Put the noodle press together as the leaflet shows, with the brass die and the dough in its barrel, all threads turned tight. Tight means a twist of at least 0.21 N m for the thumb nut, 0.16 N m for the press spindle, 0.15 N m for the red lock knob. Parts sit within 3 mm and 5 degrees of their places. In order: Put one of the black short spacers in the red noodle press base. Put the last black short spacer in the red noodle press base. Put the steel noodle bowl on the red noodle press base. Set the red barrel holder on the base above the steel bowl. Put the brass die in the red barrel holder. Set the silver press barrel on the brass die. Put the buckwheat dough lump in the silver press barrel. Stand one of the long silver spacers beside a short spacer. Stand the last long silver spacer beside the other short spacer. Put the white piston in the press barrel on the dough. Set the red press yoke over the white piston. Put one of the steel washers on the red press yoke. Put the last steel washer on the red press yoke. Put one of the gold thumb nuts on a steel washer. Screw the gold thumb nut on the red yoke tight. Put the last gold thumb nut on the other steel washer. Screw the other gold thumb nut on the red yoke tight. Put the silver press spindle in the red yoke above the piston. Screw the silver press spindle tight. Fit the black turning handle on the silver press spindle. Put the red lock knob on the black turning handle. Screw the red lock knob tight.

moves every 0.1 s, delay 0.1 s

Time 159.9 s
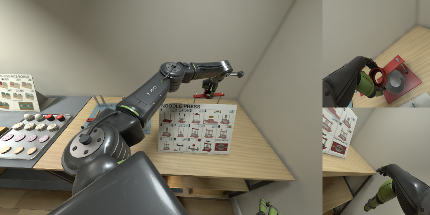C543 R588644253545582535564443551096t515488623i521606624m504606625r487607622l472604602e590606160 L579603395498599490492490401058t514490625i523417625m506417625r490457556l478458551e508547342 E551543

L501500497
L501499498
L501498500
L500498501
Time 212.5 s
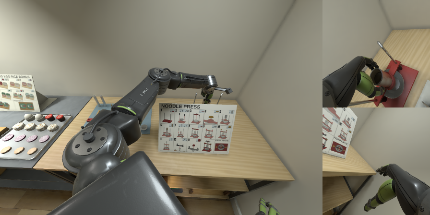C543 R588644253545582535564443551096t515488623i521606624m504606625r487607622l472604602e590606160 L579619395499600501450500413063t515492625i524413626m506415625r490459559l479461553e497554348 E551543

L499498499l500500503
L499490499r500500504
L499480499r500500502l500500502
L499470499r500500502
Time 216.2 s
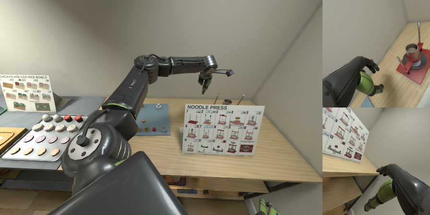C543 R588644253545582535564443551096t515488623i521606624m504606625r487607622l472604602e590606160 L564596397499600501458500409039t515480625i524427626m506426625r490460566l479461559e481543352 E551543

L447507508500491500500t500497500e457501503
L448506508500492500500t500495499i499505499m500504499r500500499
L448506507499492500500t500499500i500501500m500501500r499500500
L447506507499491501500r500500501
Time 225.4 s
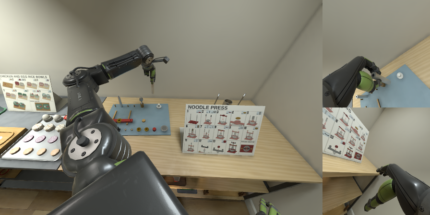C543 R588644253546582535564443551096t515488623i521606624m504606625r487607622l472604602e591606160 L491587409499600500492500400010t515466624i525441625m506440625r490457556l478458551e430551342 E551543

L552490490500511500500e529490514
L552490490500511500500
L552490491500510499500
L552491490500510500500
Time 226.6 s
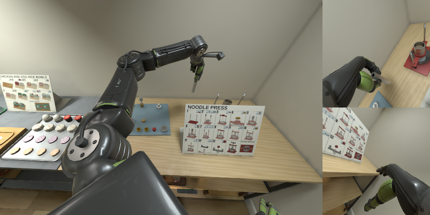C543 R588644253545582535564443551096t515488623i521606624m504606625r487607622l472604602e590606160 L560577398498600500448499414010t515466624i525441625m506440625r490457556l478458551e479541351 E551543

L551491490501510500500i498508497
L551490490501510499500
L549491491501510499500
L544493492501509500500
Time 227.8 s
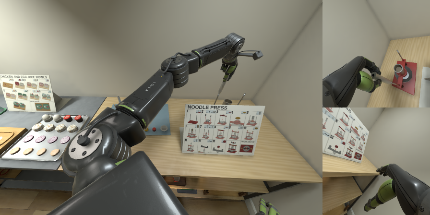C543 R588644253545582535564443551096t515488623i521606624m504606625r487607622l472604602e590606160 L595574392498600501430500429010t515466624i524442625m506440625r490457556l478458551e512540339 E551543

L499503500
L498503500
L498503500
L499503499
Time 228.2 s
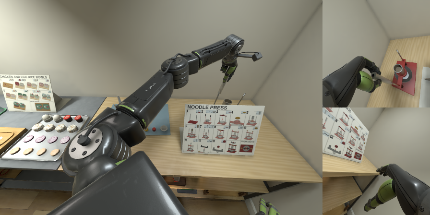C543 R588644253545582535564443551096t515488623i521606624m504606625r487607622l472604602e590606160 L595576393498600502430500429010t515466624i524442625m506440625r490457556l478458551e512541339 E551543

L499503498
L498503498
L497503499
L497503499
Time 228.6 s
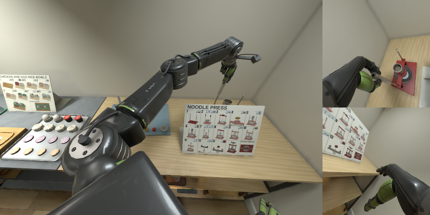C543 R588644253545582535564443551096t515488623i521606624m504606625r487607622l472604602e590606160 L595578392498600502430500429010t515466624i524442625m506440625r490457556l478458551e511543340 E551543

L498503499
hold
hold
hold
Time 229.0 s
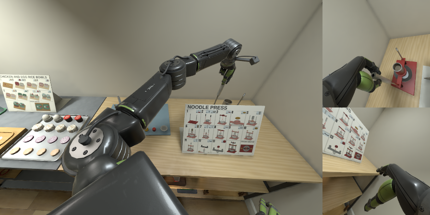C543 R588644253545582535564443551096t515488623i521606624m504606625r487607622l472604602e590606160 L594579393498600502430500429010t515466624i524442625m506440625r490457556l478458551e511543340 E551543

hold
L498499498
L497499498
hold
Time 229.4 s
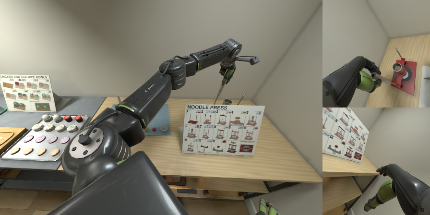C543 R588644253545582535564443551096t515488623i521606624m504606625r487607622l472604602e590606160 L594580392498600502430500429010t515466624i524442625m506440625r490457556l478458551e510543341 E551543

L498499499
hold
hold
L498505499
L498511499
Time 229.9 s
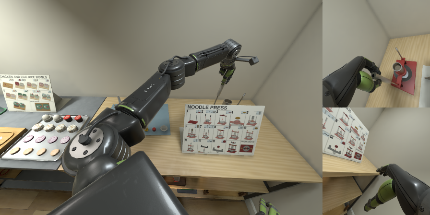C543 R588644253545582535564443551096t515488623i521606624m504606625r487607622l472604602e590606160 L594581392498600502430500429010t515466624i524442625m506440625r490457556l478458551e509544341 E551543

L498514499
L498517499499500501500e502505500
L498528500
L500535501
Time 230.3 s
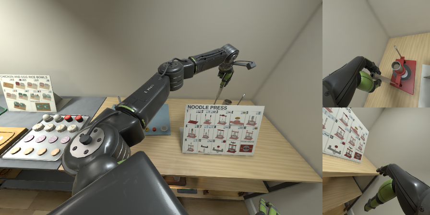C542 R588644254545582535564443551096t515488623i521606624m504606625r487607622l472604602e590606161 L594589393498600501430499429010t514466624i524442625m506440625r490457556l478458551e510547342 E551543

L499533500
L498534498
L497535498
L498535498
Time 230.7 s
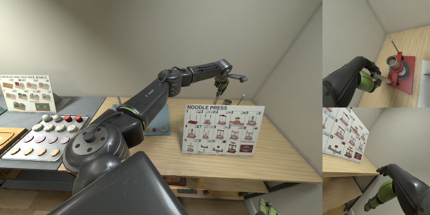C543 R588644253545582535564443551096t515488623i521606624m504606625r487607622l472604602e590606160 L594604392498600501430499429010t514466624i524442625m506440625r490457556l478458551e508555343 E551543

L499529499t503485495m500509496
L499521499
L499510499
L499502498
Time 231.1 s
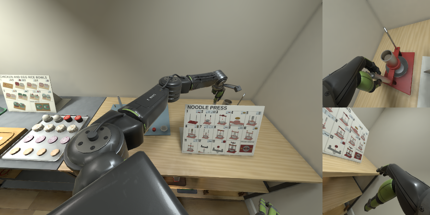C543 R588644253545582535564443551096t515488623i521606624m504606625r487607622l472604602e589606160 L594615392498600501430499429010t516466624i524442625m506441625r490457556l478458551e508560342 E551543

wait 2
Lt501488496i498506498m500506497
Lt500496499i499502499m500502499
Lt500501500i500499500m500499500
Lt500503500i500497500m500497500
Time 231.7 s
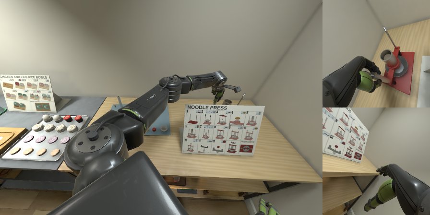C543 R588644253545582535564443551096t515488623i521606624m504606625r487607622l472604602e590606160 L594615392498600501430499429012t515467624i524440625m506440625r490457556l478458551e509560342 E551543

Lt500505500i500495500m500495500
Lt500509500i500490500m500491500r500502504l500501502
Lt500506500i500492500r500501504l501502506
Li499496500m500496500r500502507
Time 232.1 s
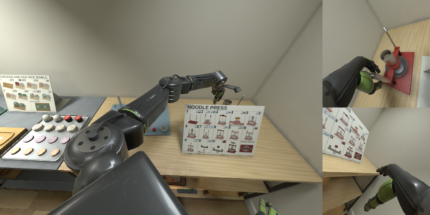C543 R588644253545582535564443551096t515488623i521606624m504606625r487607622l472604602e590606160 L594614392498600501430499429029t515475624i525431625m506431625r490459559l478460554e509560342 E551543

L498497499l500500502
L499486499r500501505l500500502e500491500
L499473499r500500502e501485501
L499459499r500500502l501501503e500480501
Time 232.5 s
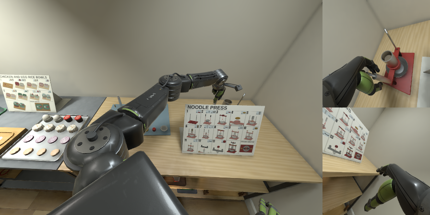C543 R588644253545582535564443551096t515488623i521606624m504606625r487607622l472604602e590606160 L594609392498600501430499429030t515476624i524431625m506430625r490460565l478460558e508556342 E551543

L496452500t500502500i500499500m500499500
L484459502500498500500l500500501
L469473504500495500500i500499500
L456490507500493500500
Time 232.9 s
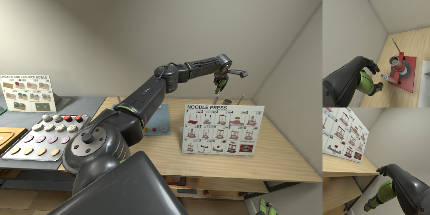C543 R588644253545582535564443551096t515488623i521606624m504606625r487607622l472604602e589606160 L587592394498600501432500426033t515477624i524430625m506429625r490460566l479461559e500549346 E551543

L449502509500492500500
L446508509499492500500e453501513
L447508508499492500500e454502509
L448508507499491500500e455502505
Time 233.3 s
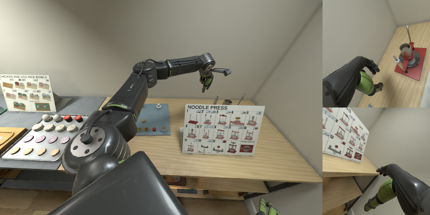C543 R588644253545582535564443551096t515488623i521606624m504606625r487607622l472604602e590606160 L562595398498600501443500418033t515478624i524430625m506429625r490460566l478461559e479549352 E551543

L448508507500491500500
L448507508500491500500
L448507508499491500500
L448507508499492500500
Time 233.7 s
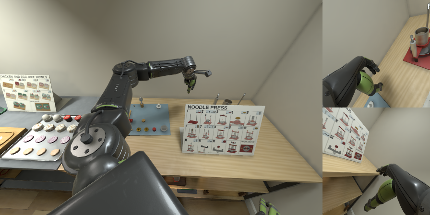C543 R588644253545582535564443551096t515488623i521606624m504606625r487607622l472604602e590606160 L540599402499600500455500411033t515478624i524430625m506429625r490460566l478461559e460551352 E551543

L447508508500492501500
L448508507500491501500
L448507507500491500500
L448506508500492500500
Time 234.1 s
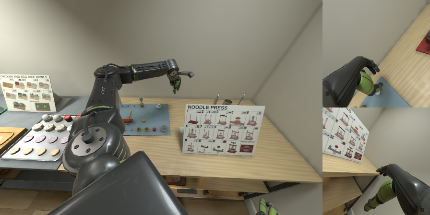C543 R588644253545582535564443551096t515488623i521606624m504606625r487607622l472604602e590606160 L520603406499600500466500406033t515478624i524430625m506429625r490460566l478461559e443553348 E551543

L448507508500492500500
L449507508500491500500
L448507508500491500500
L448507507500491500500
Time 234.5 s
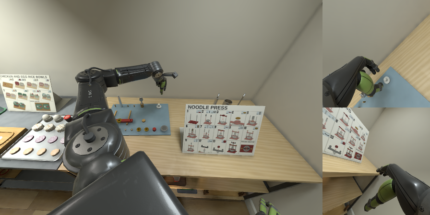C543 R588644253545582535564443551096t515488623i521606624m504606625r487607622l472604602e590606160 L497607410499600500478500402033t515478624i524430625m506429625r490460566l478461559e429554342 E551543

L448507507500491500500
L448507508500491500500
L447507508500492500500
L447507508500492500500
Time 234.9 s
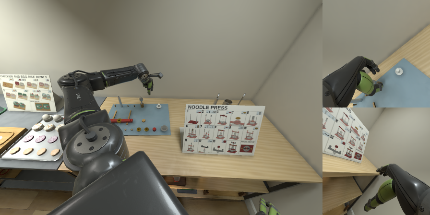C543 R588644253545582535564443551096t515488623i521606624m504606625r487607622l472604602e591606160 L471611414499600499493499400033t515478624i524430625m506429625r490460566l478461559e419553335 E551543

Re500500501 L448507508500491501500e485503486
L448507508500491501500
L449507508500491500500
L448508507500491500500
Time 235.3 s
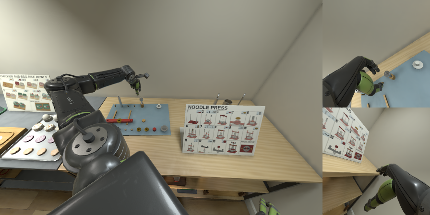C543 R588644253545582535564443551096t515488623i521606624m504606625r487607622l472604602e591606160 L452614418499600499505499400033t515478624i524430625m506429625r490460566l478461559e413554329 E551543

L447507508500491500500
L448507508500491500500
L449507508500491500500
L451506507501492501500
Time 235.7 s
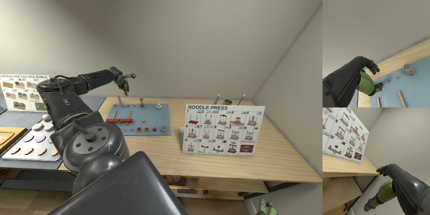C543 R588644253546582535564443551096t515488623i521606624m504606625r487607622l472604602e591606160 L426619422500600498520498402033t515478624i524430625m506429625r490460566l478461559e411554327 E551543

L455506507501493501500
L469509505500495500500
L484511502500497500500
L495507500
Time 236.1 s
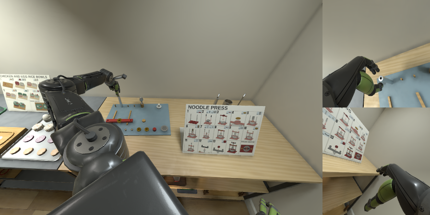C543 R588644253546582535564443551096t515488623i521606624m504606625r487607622l472604602e591606160 L414623424500600498526498403033t515478624i524430625m506429625r490460566l478461559e412554328 E551543

L499501499
hold
hold
L500499499
hold
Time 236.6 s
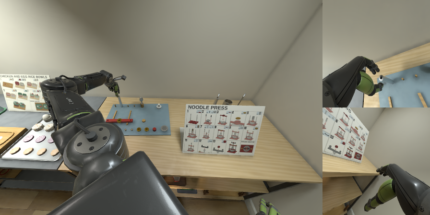C543 R588644253546582535564443551096t515488623i521606624m504606625r487607622l472604602e591606160 L414624424500600498526499403033t515478624i524430625m506429625r490460566l478461559e412554328 E551543

L501503500
L502509500501499500500
L502516500
L502520500
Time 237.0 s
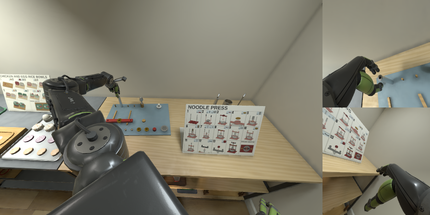C543 R588644253546582535564443551096t515488623i521606624m504606625r487607622l472604602e591606160 L414628425500600499527499404033t515478624i524430625m506429625r490460566l478461559e414554330 E551543

L501519500
L500515499
L500508499
hold
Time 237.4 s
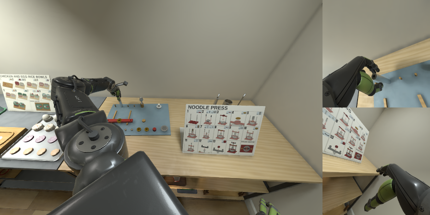C543 R588644253545582535564443551096t515488623i521606624m504606625r487607622l472604602e591606160 L414635425500600499527499404033t515478624i524430625m506429625r490460566l478461559e416555332 E551543

L501499498
Lt500495500i500506500m500506500
Lt500489500i500512500m500512500
Lt500489500m500511500
